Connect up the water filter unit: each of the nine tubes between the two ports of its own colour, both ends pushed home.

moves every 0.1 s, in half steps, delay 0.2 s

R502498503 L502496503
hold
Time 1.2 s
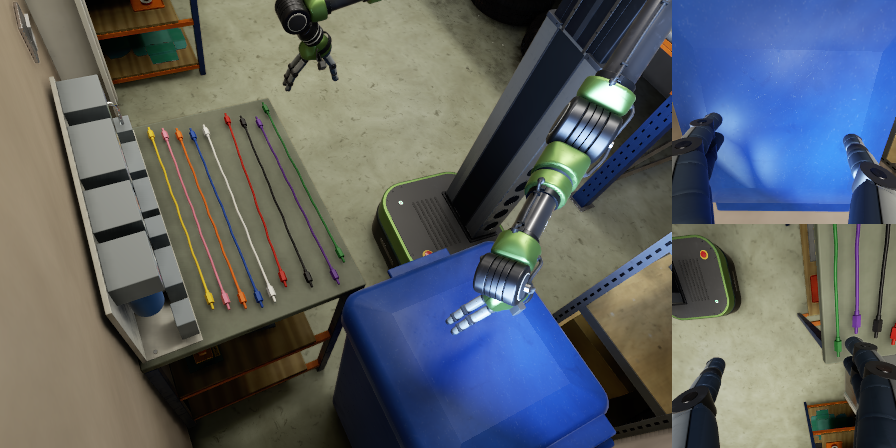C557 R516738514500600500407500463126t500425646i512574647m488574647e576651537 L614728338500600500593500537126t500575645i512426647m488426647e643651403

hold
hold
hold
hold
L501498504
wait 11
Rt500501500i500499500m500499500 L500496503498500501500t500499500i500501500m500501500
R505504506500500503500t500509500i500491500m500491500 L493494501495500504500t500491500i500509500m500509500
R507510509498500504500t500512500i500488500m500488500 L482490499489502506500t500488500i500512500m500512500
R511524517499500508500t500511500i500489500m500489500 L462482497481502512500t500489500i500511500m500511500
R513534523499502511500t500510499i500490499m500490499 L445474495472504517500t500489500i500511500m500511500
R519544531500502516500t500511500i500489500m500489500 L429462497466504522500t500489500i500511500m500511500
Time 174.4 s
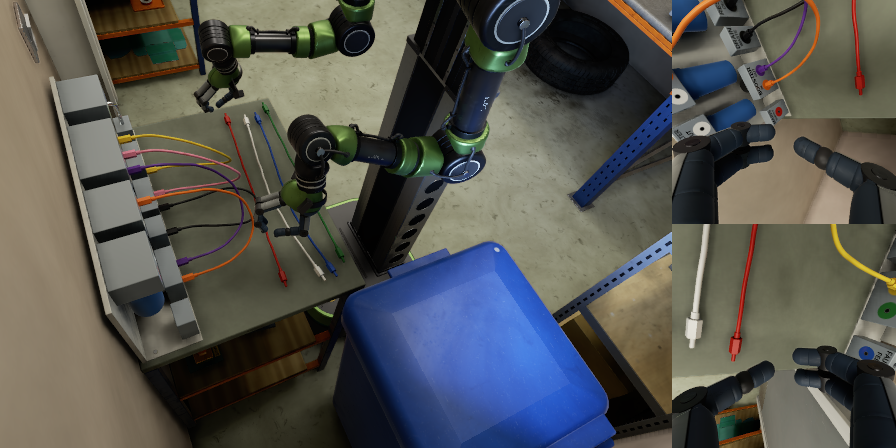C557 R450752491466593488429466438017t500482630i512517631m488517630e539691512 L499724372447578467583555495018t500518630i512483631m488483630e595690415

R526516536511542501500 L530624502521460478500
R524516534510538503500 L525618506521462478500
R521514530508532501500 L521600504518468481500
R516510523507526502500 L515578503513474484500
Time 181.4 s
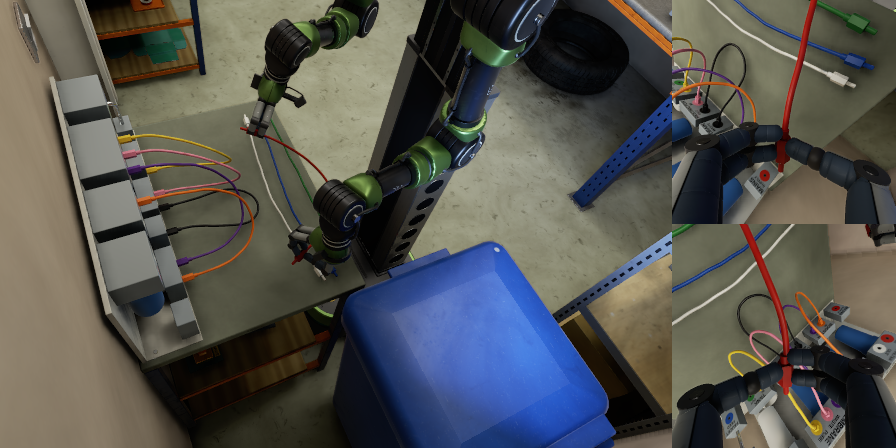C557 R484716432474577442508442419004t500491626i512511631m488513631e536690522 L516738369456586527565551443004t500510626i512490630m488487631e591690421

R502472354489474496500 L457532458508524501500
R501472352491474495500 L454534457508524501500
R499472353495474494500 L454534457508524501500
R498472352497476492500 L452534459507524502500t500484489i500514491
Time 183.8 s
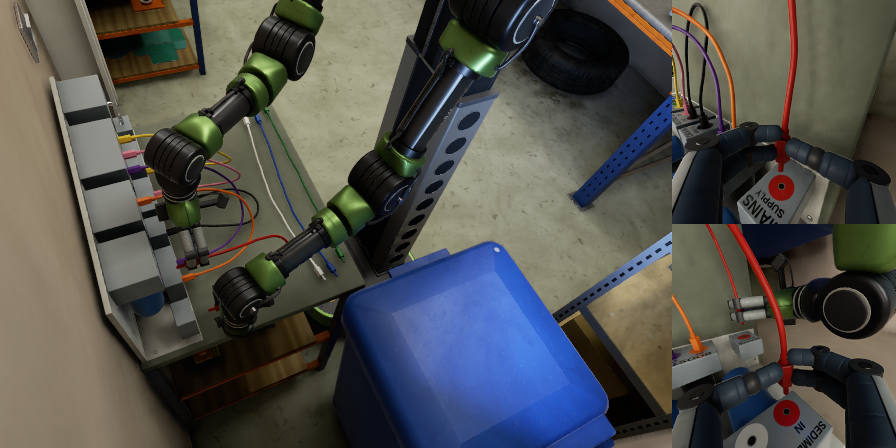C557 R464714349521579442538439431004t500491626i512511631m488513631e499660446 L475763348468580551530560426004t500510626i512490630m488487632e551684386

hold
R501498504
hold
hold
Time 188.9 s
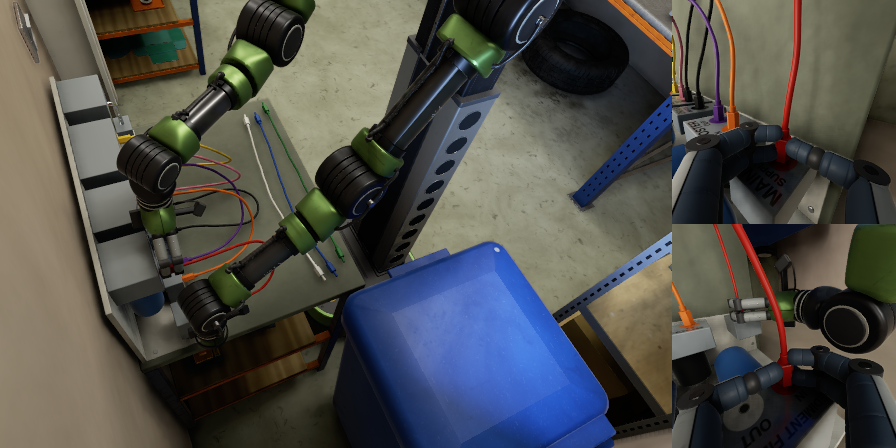C557 R453714344519579441538439431004t500491626i512511631m488513631e491646439 L464763343474580555535561428004t500510627i512490630m488488632e533670373

hold
hold
hold
hold
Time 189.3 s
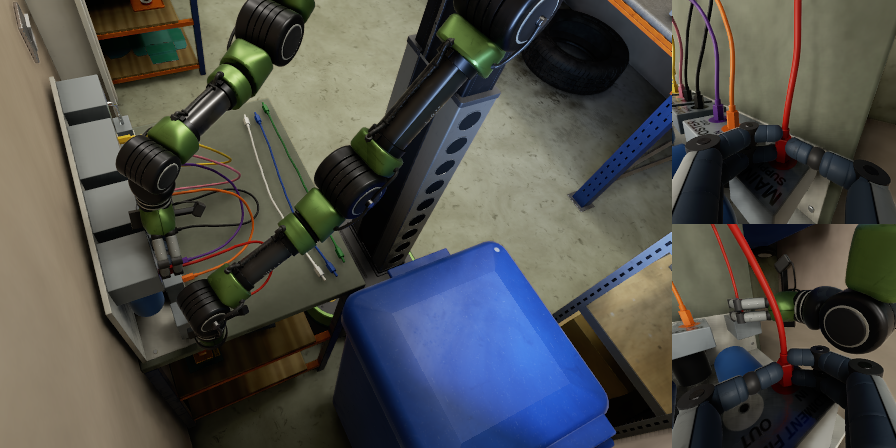C557 R453714344519579441538439431004t500491626i512511631m488513631e491646439 L464763343474580555534561428004t500510627i512490630m488488632e532670373

R486492501 L486490496
R491494502 L493492498
R497494502 L498494501
R502494506 L502496503
R502494506 L502496503
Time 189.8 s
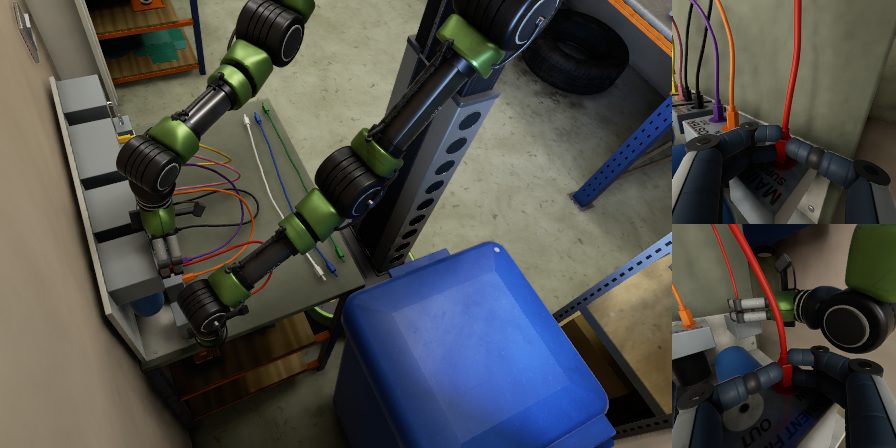C557 R453714344518578441538439431004t500491626i512511631m488513631e491647439 L464763343474580554534560428004t500510627i512490630m488488632e534671374

hold
L502494503
hold
hold
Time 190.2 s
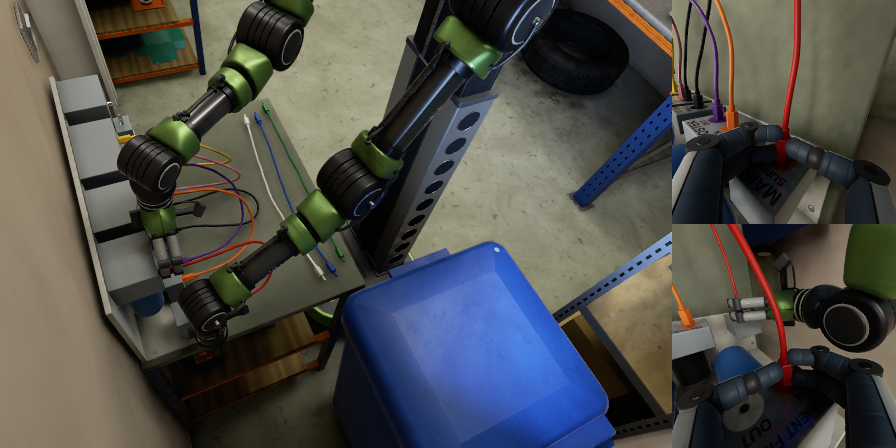C557 R453714344518578440538439431004t500491626i512511631m488513632e492649440 L464763343473580554534560428004t500510627i512490630m488488632e535672375

hold
Rt500519485
R502496506t500514490i500486490m500484489 Lt500485489i500513491m500516489
Rt500502499i500497497m500495496 Lt500497498i500502497m500505495
Rt500493504i500505500m500503499 Lt500506502i500494500m500497498
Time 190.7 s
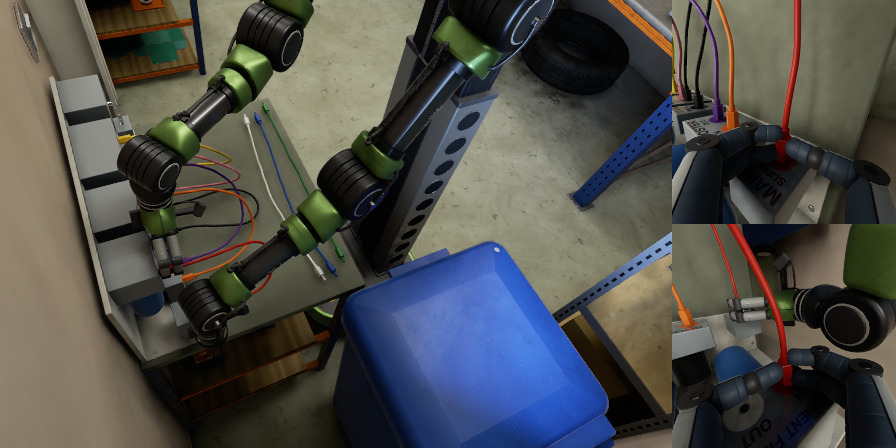C557 R454714344518578440538439431004t500490626i512511631m488513632e492650441 L464763343473580554534560428004t500510627i512490630m488488632e536673375

Rt500491504i500506500m500504499 L502496503t500508503i500493501m500496499
Rt500491504i500506500m500504499 Lt500509503i500493501m500496499
Ri500503500 Lt500505502
Rt500499500m500501500 Lt500501500i500499500m500499500
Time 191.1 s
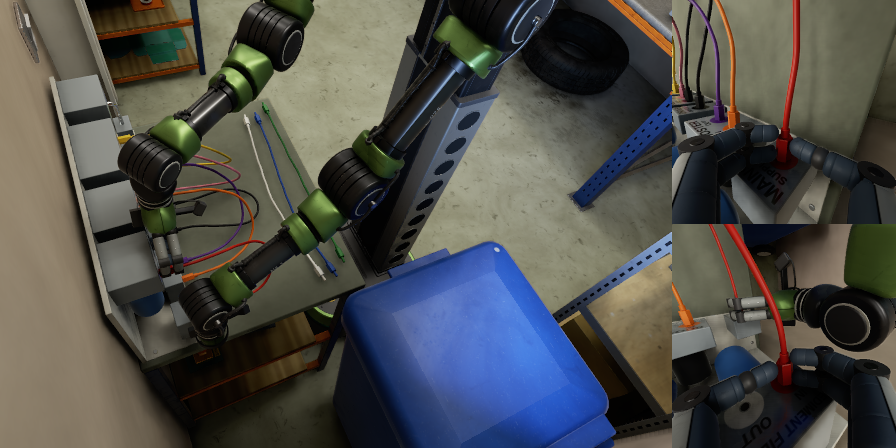C557 R454714344518578440538438431016t500483629i512516631m488516630e492650441 L464762343473580554534560428015t500517629i512484630m488485630e536673375

Lt500499500
Rt500502499
hold
Rt500501500
R502494506 L502496503
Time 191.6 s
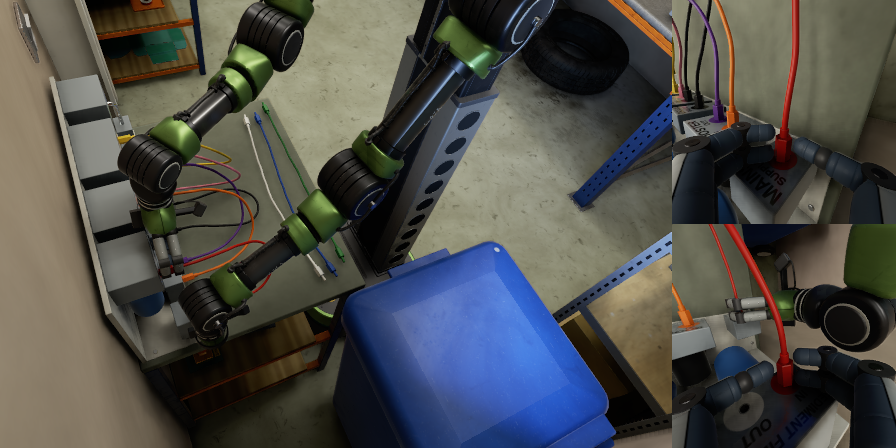C557 R454714344518578440538438431017t500482629i512517631m488517630e492650441 L464763343473580554534560428017t500518630i512483630m488483630e536673375

R503486513 L506488498
R507474528 L513480494
R519462554498504501500 L528470491
R532456579494510502500 L543464494499498498500
R541456607491518505500 L562464505498490497500
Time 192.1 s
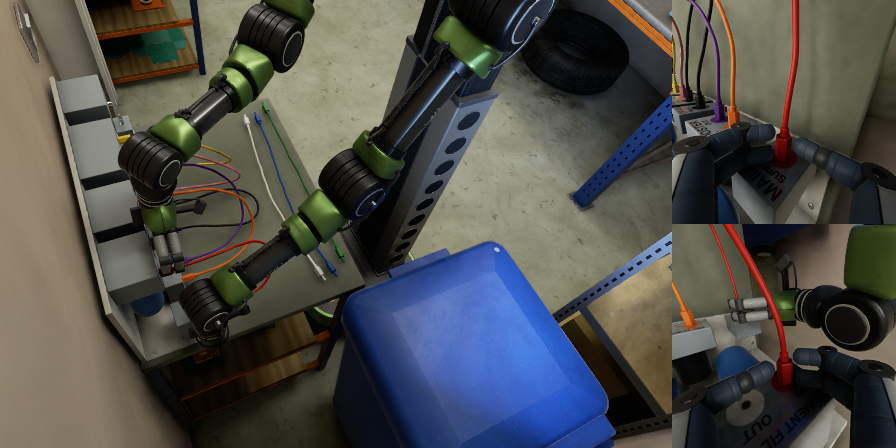C557 R454712346518578440538439431017t500482629i512517631m488517630e494655444 L465761342473580554534560428017t500518630i512483630m488483630e538674376

R543460626485526507500 L574468513496480495500
R543462639483532508500 L582476520495470494500
R543464645481534508500 L583480521495466494500
R538468646481534508500 L581484523494464492500
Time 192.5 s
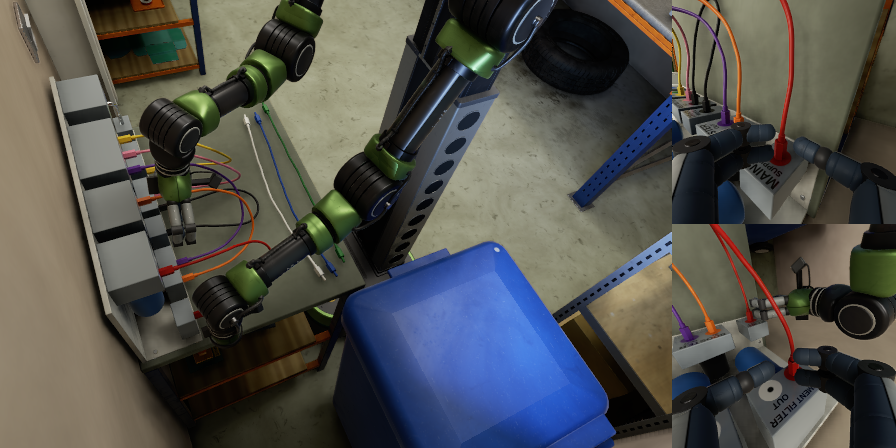C557 R459705361509575435533436431017t500482629i512517631m488517630e503674462 L475756342471581551540559429017t500518630i512483630m488483630e549682383

R535472645481534508500 L580484524494464492500
R531478646483536508500 L580486524494464492500
R527486647488536507500 L580486524494464492500
R522496648491536505500 L580484524494464492500
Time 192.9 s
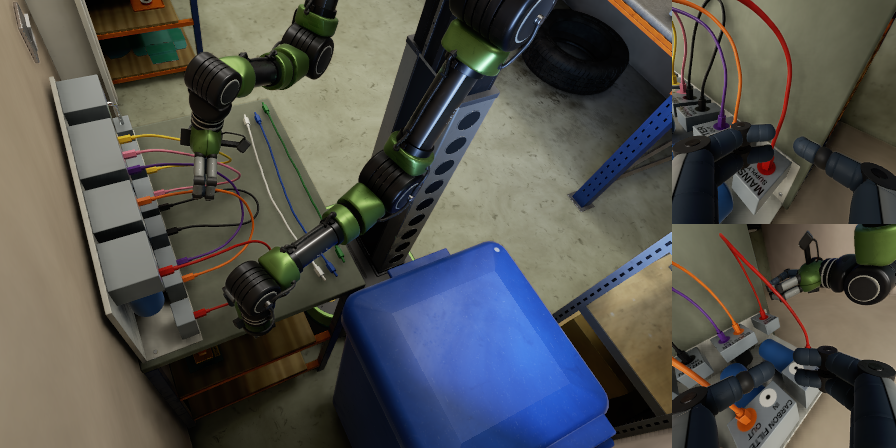C557 R465700384493568427523430432017t500482629i512517631m488517630e515686483 L487754345465584542555554437017t500518630i512483630m488483630e561688393

R517506647495534504500 L580484524494464492500
R511516647500534500500 L580484524494464492500
R506524643506532498500 L580486524494464492500
R503530643509532495500 L577486523494466492500
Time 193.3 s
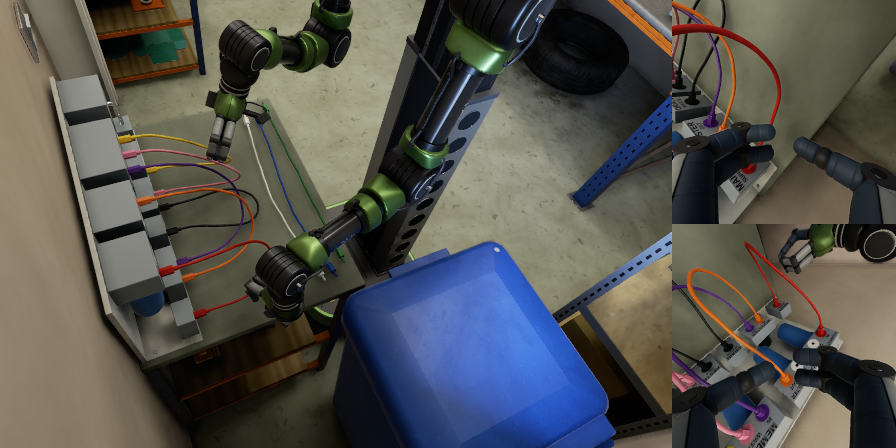C557 R467700407477564427512427433017t500482629i512517631m488517630e526691502 L500751348461587531569550448017t500518630i512483630m488483630e572690402

R500534640512532496500 L577486523494466492500
R499534641512532496500 L573488524494464492500
R499534641513534494500 L569488530492464493500
R499534641513534494500 L564492533493464491500
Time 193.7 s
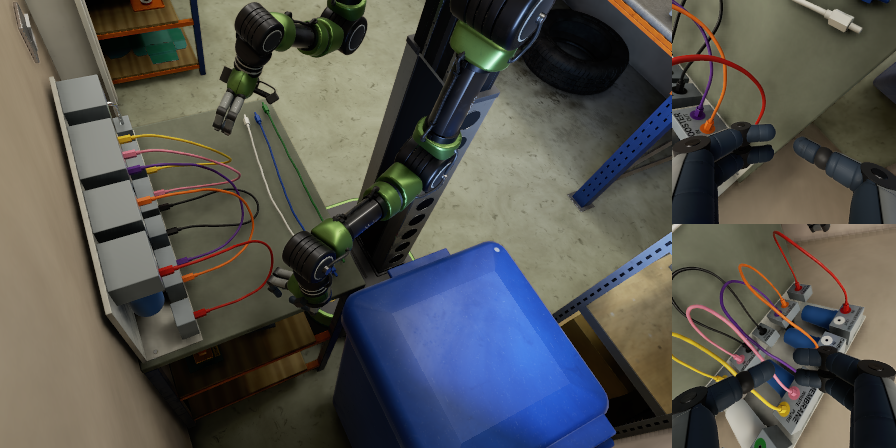C557 R467704430466568435498430428017t500482629i512517631m488517630e536691516 L512749352460589520580545460017t500518630i512483630m488483630e581691411

R500534640515534493500 L560494537493464491500
R500534640515532493500 L552498540494464492500
R500534640515532493500 L547502544494464492500
R499536638517534492500 L544506549494464492500
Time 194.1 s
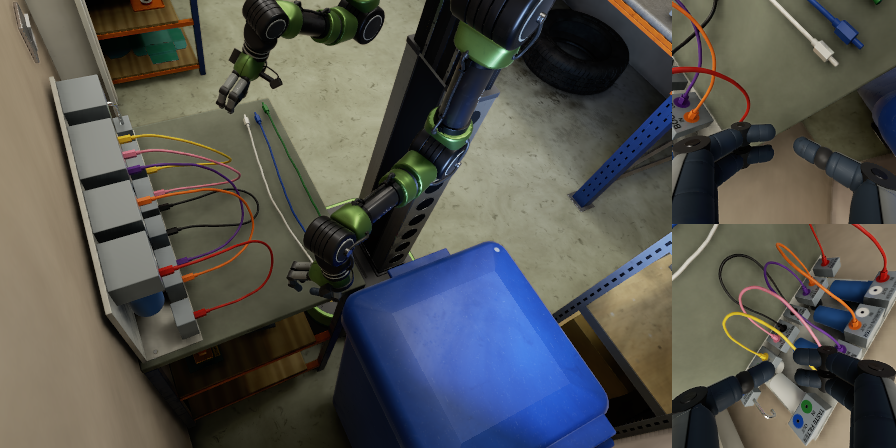C557 R466710452457573447482436425017t500482629i512517631m488517630e548688524 L522748356461592509589540476017t500518630i512483630m488483630e588690419

R499538638517534492500 L540508555494464492500
R501546634520536490500 L536510558494464492500
R507554629519538488500 L535512561494464492500
R513566617519542485500 L533514561492464493500
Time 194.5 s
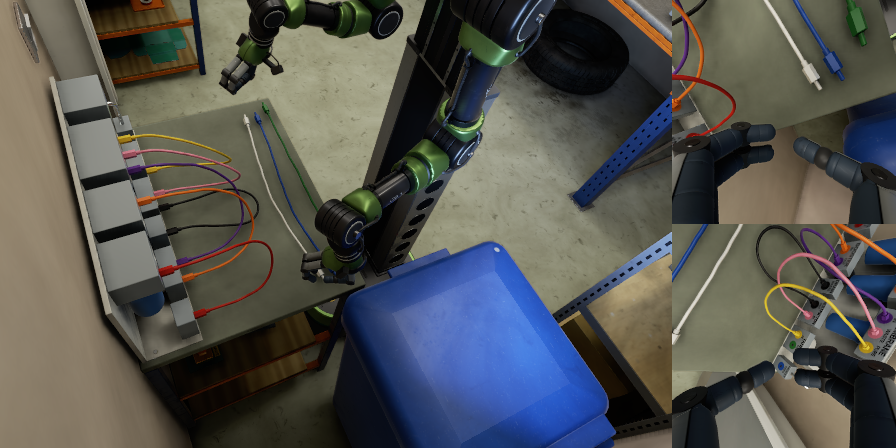C557 R466716475452579462466443425017t500482629i512517631m488517630e559685525 L529749364465593498593535493017t500518630i512483630m488483630e597688425

R519574605519544482500 L534516562494464492500
R525584587518544481500 L533514561494464492500
R530590573517544479500 L533516561494464492500
R535598557515546480500 L533516561494464492500
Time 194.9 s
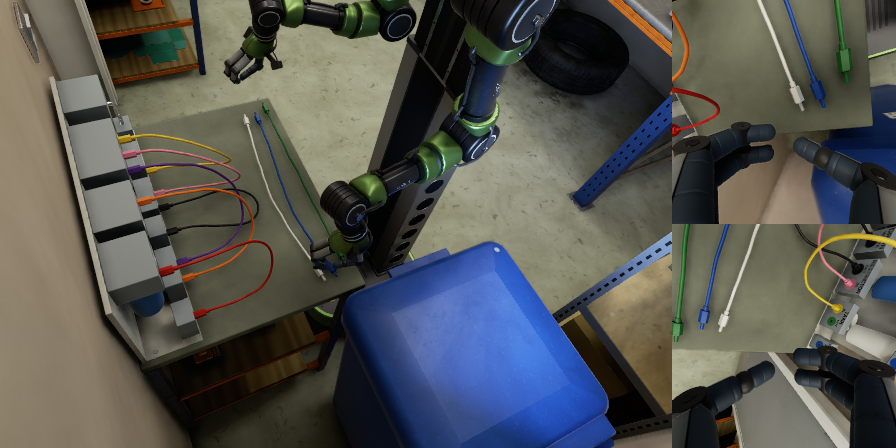C557 R468727494453586481445454430017t500482629i512517631m488517630e565684521 L534751374470595487594531511017t500518630i512483630m488483630e606685427

R537602547514546482500 L533516561494464492500
R538604539514544482500 L532514556495466494500
R538600536514542482500 L529512553495468494500
R534582534512534483500 L525510544496474495500
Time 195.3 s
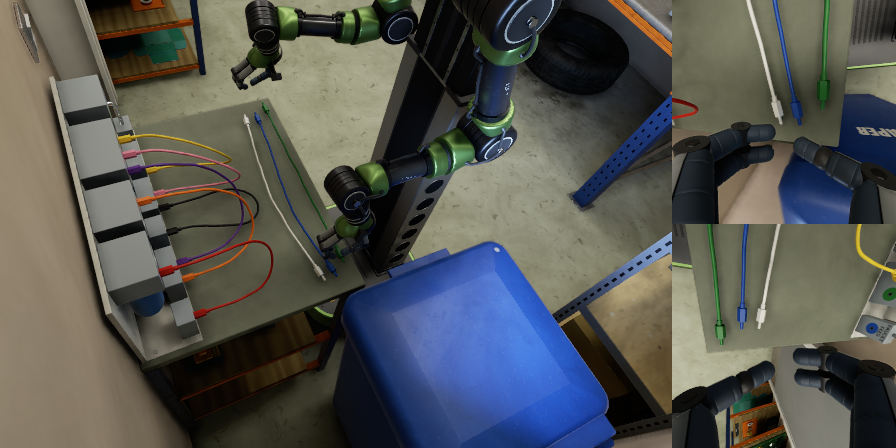C557 R473743504460592499425466443017t500482629i512517631m488517630e564684519 L539754383478595478592528528017t500518630i512483630m488483630e614683425

R529560531509526485500 L519508534498480497500
R519534521505516491500 L513506520499488498500
hold
hold
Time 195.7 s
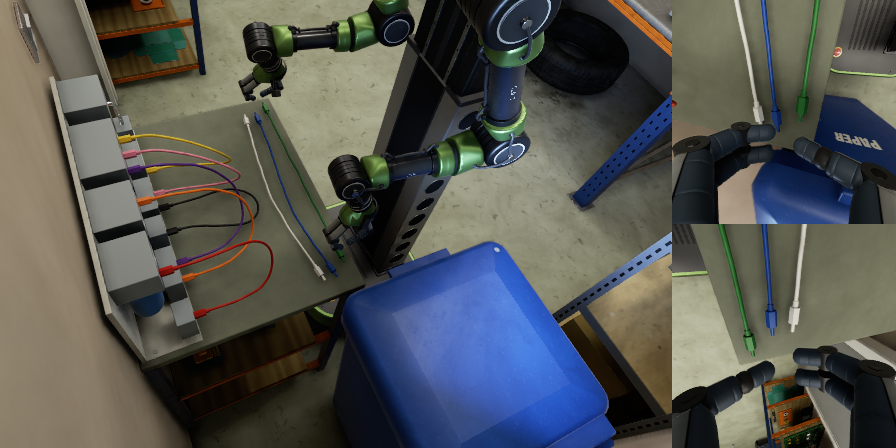C557 R478756509469594511413477456017t500482629i512517631m488517630e562685517 L543756390484595473588527540017t500518630i512483630m488483630e619682421

R501502502
hold
hold
hold
hold
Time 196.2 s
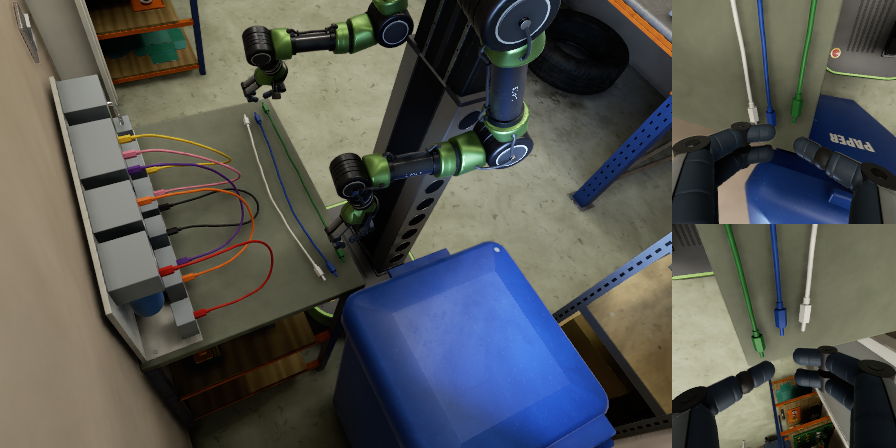C557 R479757510470595513412478458017t500482629i512517631m488517630e562685517 L544756391484595473587526542017t500518630i512483630m488483630e619682421

hold
hold
R500500497 L499500498
hold
hold
L502500499
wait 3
L500500500
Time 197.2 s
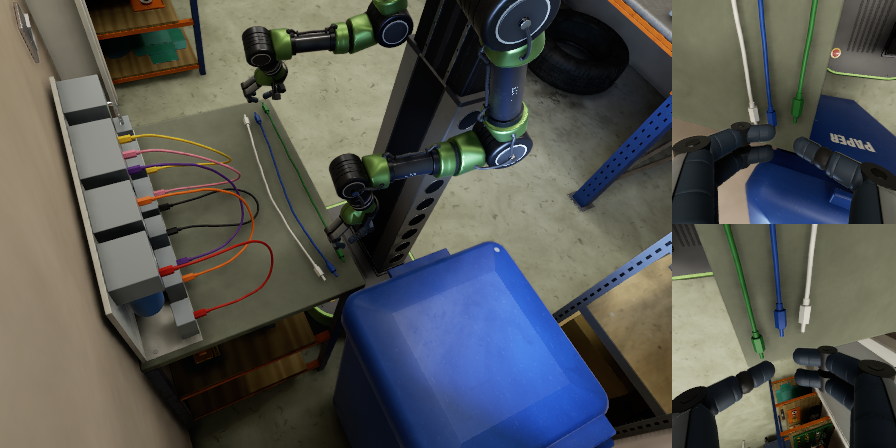C557 R479757510470595513412478458017t500482629i512517631m488517630e562685517 L544756390484595473587526542017t500518630i512483630m488483630e619682421

Re496490498 Le498490497
Re496484498 Le496484498
hold
hold
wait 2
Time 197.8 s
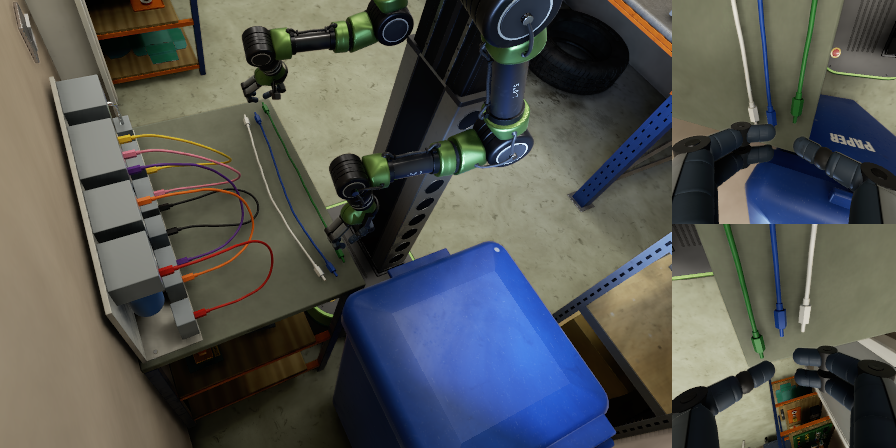C557 R479757510471595513412478458017t500482629i512517631m488517630e562683517 L544756390484595473587526542017t500518630i512483630m488483630e618680421

R509518505502496493500t500497500i500502500m500502500 L498520507499504493500t500502500i500498500m500498500
R517536509503492488500 L494544512502508486500
R528560516505488481500t500498500 L491570517503512478500t500502500i500498500m500498500
R535572521507486479500 L488584520505514473500
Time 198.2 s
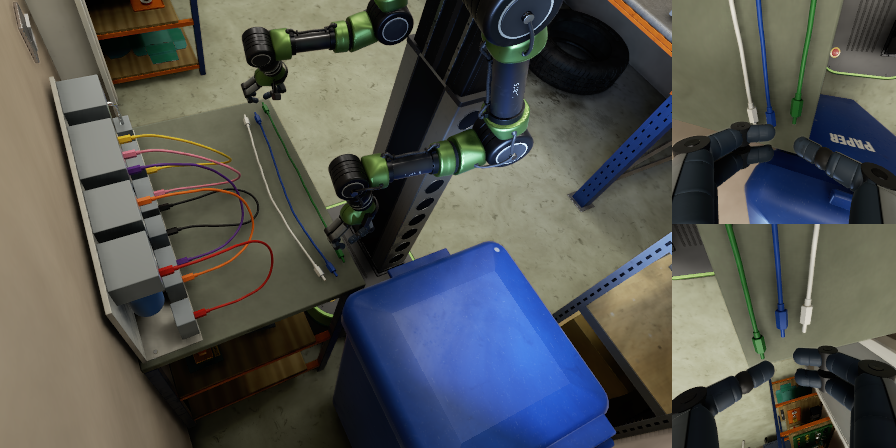C557 R480759510473595513412481456020t500481630i512518631m488518630e561683517 L544759391486595473588524540020t500519630i512482630m488482630e617681419

R530570522506490482500 L490578516506510475500
R522558518504494489500 L495564509505506481500
R516538513 L498538504
R516522510
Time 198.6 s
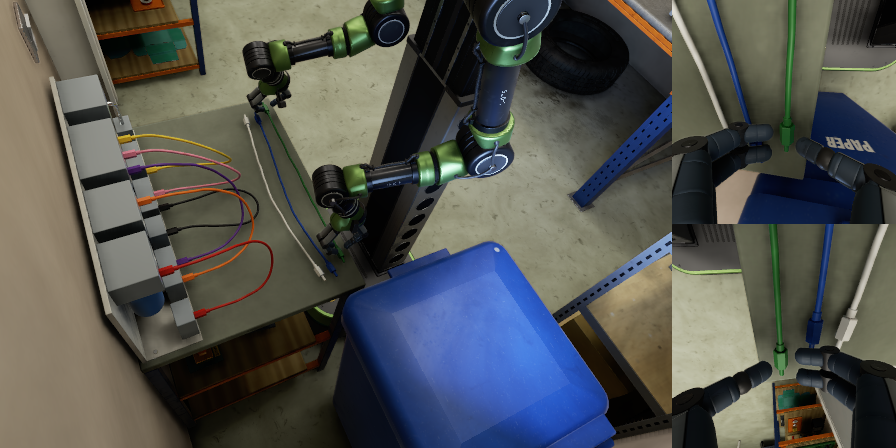C557 R485770514481597514414491451021t500480630i512519631m488519630e559684516 L542771394498597476593511535022t500520630i512481630m488481630e606685415

R517510509
R517504509
R509506505
R501506502
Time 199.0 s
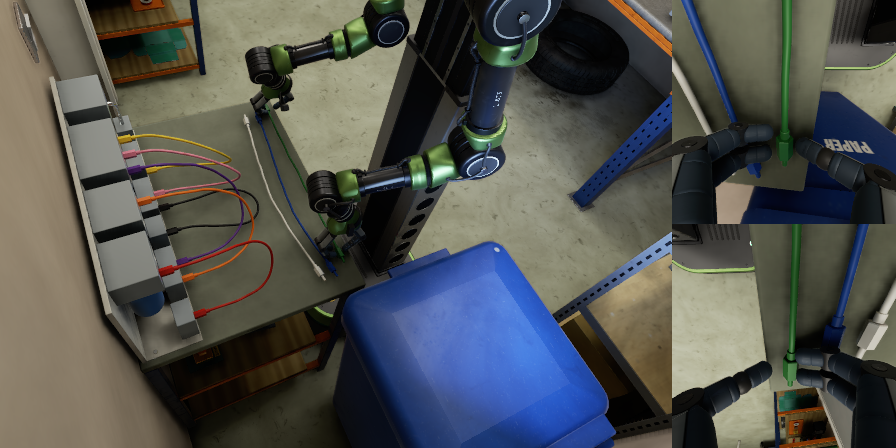C557 R487773515482597514414491450022t500480630i512519630m488519630e560684515 L542773394500597477593509535021t500519629i512481630m488481630e604685414

R497506500
Lt500502500
hold
Lt500502501
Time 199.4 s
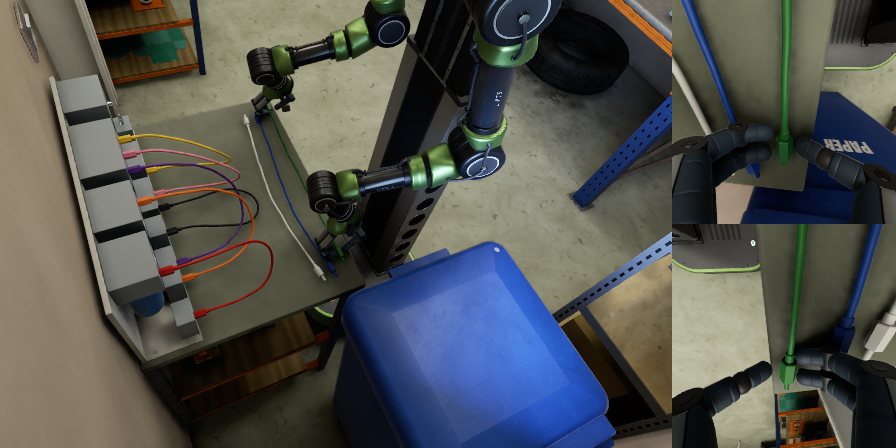C557 R488774515482597515414491450022t500480630i512519631m488519630e560684515 L542773394500597477593509535021t500520629i512481630m488481630e604685414

Lt500501501
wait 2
R499500498t500505500i500495500m500495500 L502504499t500496500i500505500m500505500
Lt500495500
R499500498t500505500i500495500m500495500 L502504499i500505500m500505500
Rt500500499i500495500m500495500 Lt500496501i500505500m500505500
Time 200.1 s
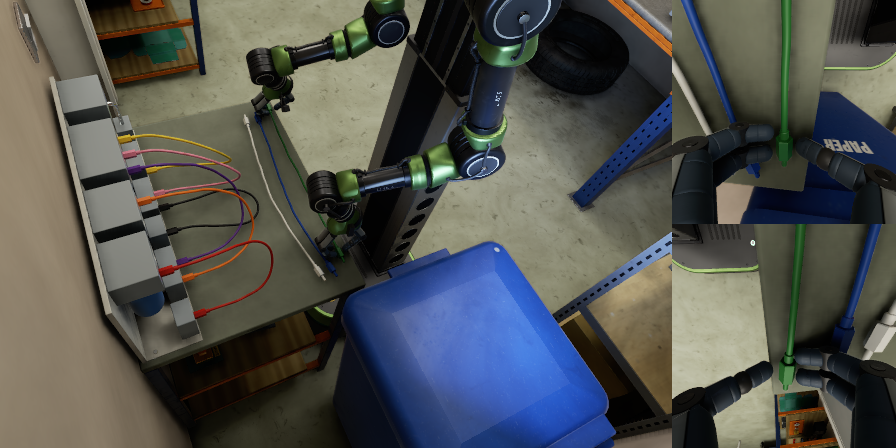C557 R487774515482597515414491450016t500483630i512516631m488516631e559684515 L542773394500597477593509535016t500517629i512484631m488484630e604685414

Rt500500499i500495500m500495500 Lt500496501i500505500m500505500
Ri500495500m500495500 Lt500498501i500505500m500505500
R499500498i500499500m500495500 Lt500492495i500506496m500506496
R499498498m500499500 Lt500481487i500515491m500515491
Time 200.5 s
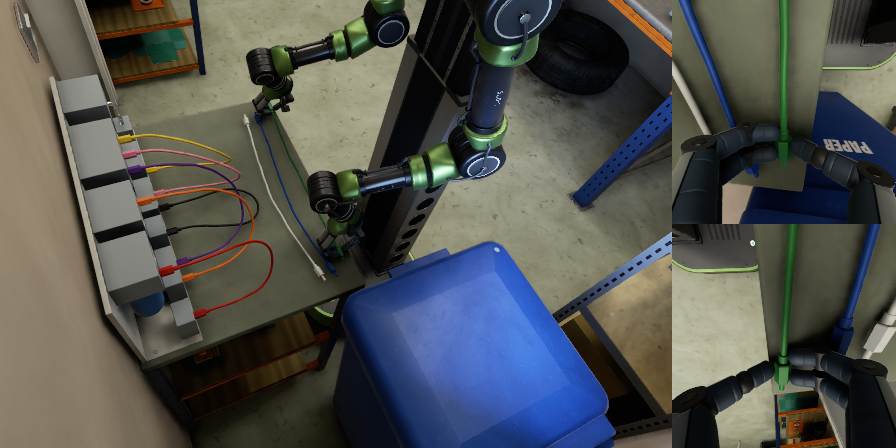C557 R487774515482597515414491450012t500482630i512512631m488511631e559684515 L542773394500597477593509535009t500514630i512488631m488488631e605685414

R497492492498500501500t500511494i500493496m500494496 L500492500498500501500t500475479i500520486m500521486
R494482487497498502500t500520486i500486491m500487491 L501480502498502504500
R492472483497498505500t500526479i500481487m500482487 L501470502498502507500t500481485i500519488m500520487
R495468484497498505500t500523482i500482488m500481487 L501468502496502508500t500484489i500515491m500518489
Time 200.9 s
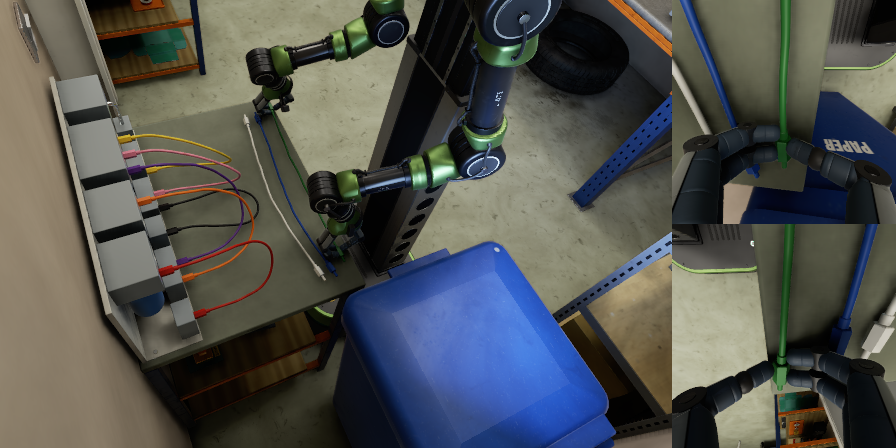C557 R487773514481597514414491450007t500485628i512509630m488509630e559684516 L542773394499597476593509535004t500510626i512490630m488488631e605685414

R497474490t500520486 L500476500t500486491i500513492m500516490
hold
hold
R500498500i500481487
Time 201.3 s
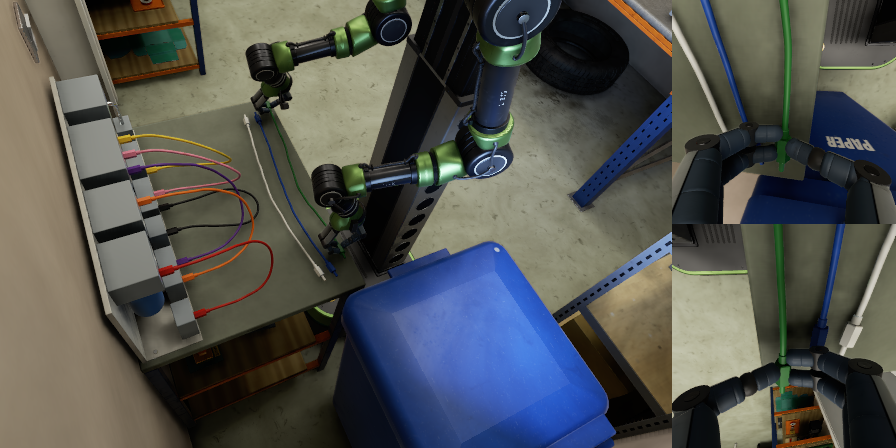C557 R486768512479597512414488450004t500488625i512510630m488510631e561683517 L542769394495597475593513534004t500510626i512490630m488488631e609684415

hold
hold
R492484486494498502500 L497484500504502505500
R482468471487496503500 L494468499507504512500
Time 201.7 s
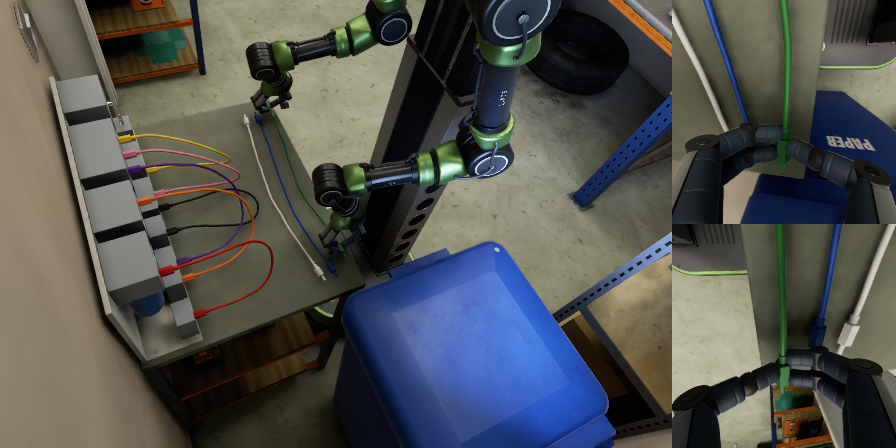C557 R486768512479597512414488450004t500488625i512510630m488510631e561683517 L542768394495597475593513534004t500510626i512490630m488488631e609684415

R469442448475490504500 L489442499513508520500
R461424434469484506500 L483424498517512528500
R459412435467476510500 L474412500514520530500
R463412443473468514500 L466410502505530529500
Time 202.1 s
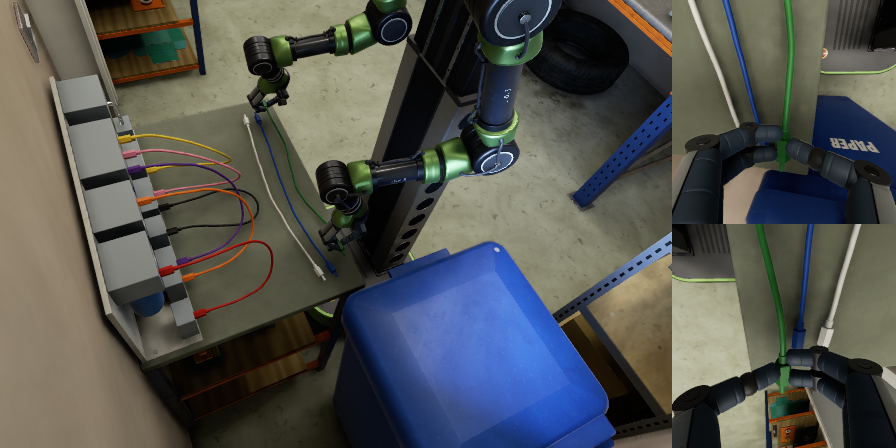C557 R482761505477597501417481448004t500488625i512510630m488510631e561683517 L540761394486597481593520531004t500510626i512490630m488488631e613682418

R469418458481460518500 L460416504497538528500
R476424466486456518500 L458424505491542525500
R477434475492454519500 L456430509487544523500
R480442478492454516500 L451434516487546523500
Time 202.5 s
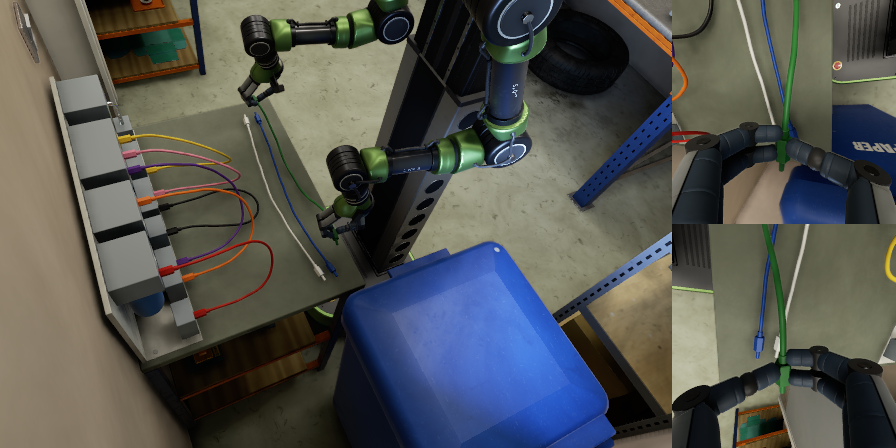C557 R476748497471594484431467436004t500488625i512510630m488510631e563682518 L534748394468594486593534515004t500510626i512490630m488488631e618680420

R477454477493454513500 L444436529489546521500
R473464475490452510500 L437438542490546520500
R469476474491452507500 L428438557491546517500
R465484472491450505500 L422440566492546516500
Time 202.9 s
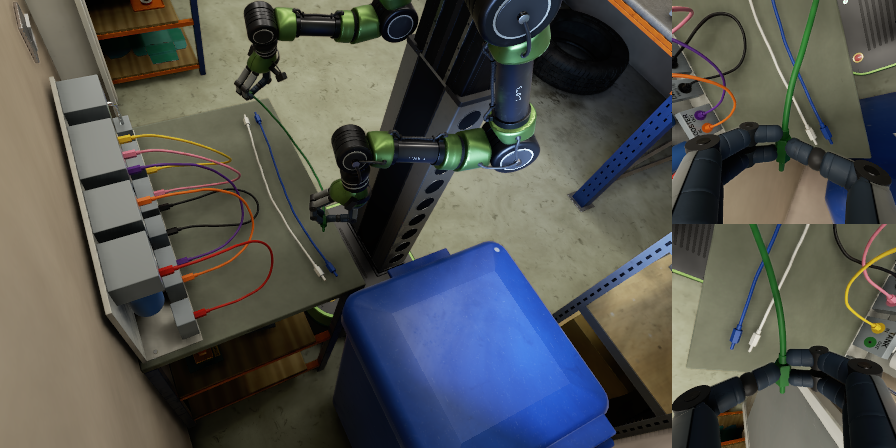C557 R473739493469591472452460422004t500488625i512510630m488510631e564682519 L525737398454588490589545489004t500510626i512490630m488488631e621679414

R465490472491450502500 L419442572492546516500
R463494473493450501500 L419444574494546518500
R463496473492450499500 L414442578495546517500
R462500474492450499500 L408442583497544515500
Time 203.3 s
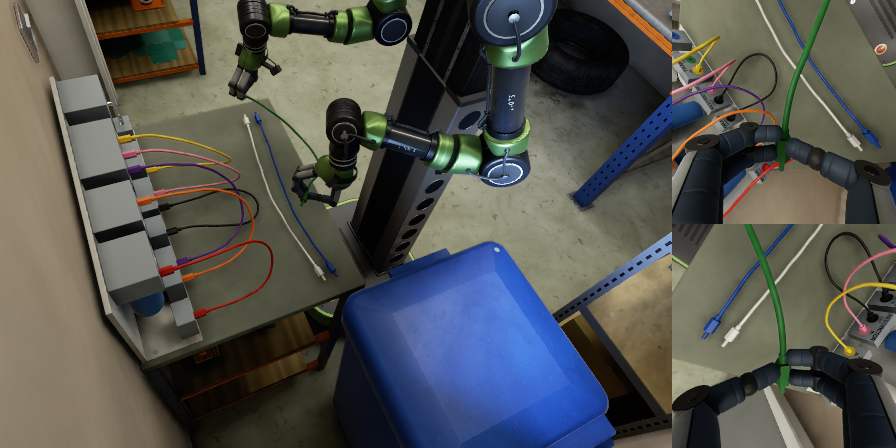C557 R467737488477589460475455414004t500488625i512510630m488510631e559684516 L512728408445584499579551465004t500510626i512490630m488488631e614682406

R460506475492452499500 L400446584498542514500
R457514475490456497500 L393450584500540513500
R453520473492460496500 L386456582501538512500
R451526473492464496500 L382458580503536510500
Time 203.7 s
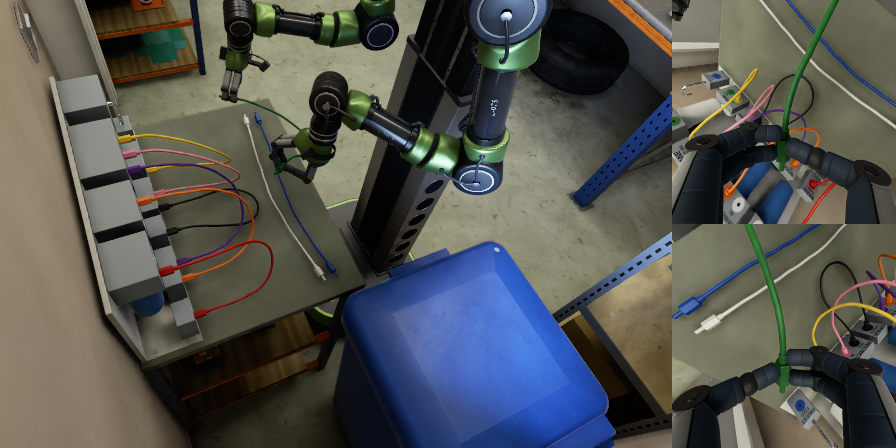C557 R461738483490587451498451413004t500488625i512510630m488510631e551686513 L497719422440579511564556447004t500510626i512490630m488488631e600686405

R451530473493468495500 L381464578505534506500
R448534472493470495500 L380466577505530503500
R449538471492472493500 L379468575507528502500
R447538468492474493500 L377468576506528501500
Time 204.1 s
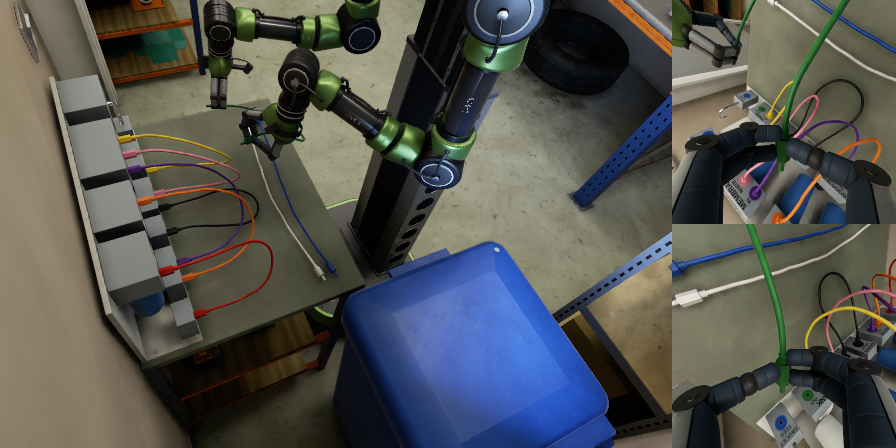C557 R453743479502585447513447416004t500488625i512510630m488510631e539688511 L477713435440576524551559437004t500510626i512490630m488488631e580689410

R447538468492474493500 L376470575506528498500
R444538465493474495500 L377470574505528493500
R443540461495474497500 L374476563504528489500t500484488i500515490m500518488
R441540455494476499500 L371484553503526488500t500482486i500517489m500519487
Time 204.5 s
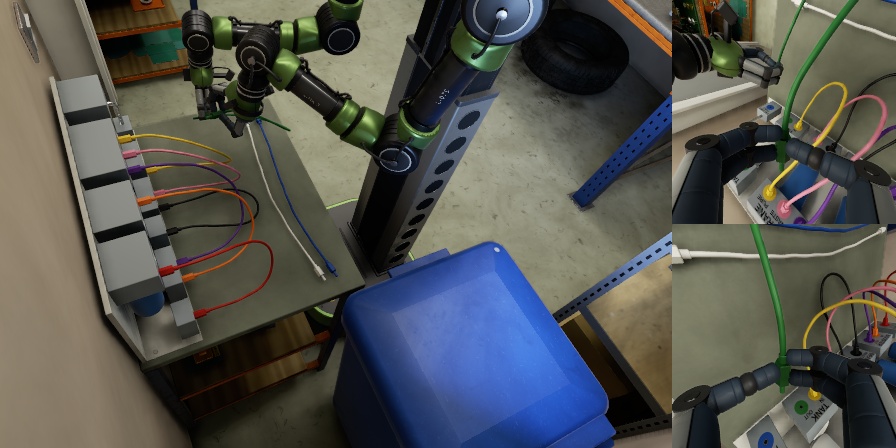C557 R445749473514582445523443421004t500488625i512510630m488510631e526689508 L457709447446576535541561432004t500510626i512490630m488488631e558686416

R438542447494480502500 L368496533503526485500t500480484i500519487m500521485
R437540440493482508500 L372508515504524482500
R435540434493486511500 L375518494504522482500
R440536433493488513500 L386528478502520480500
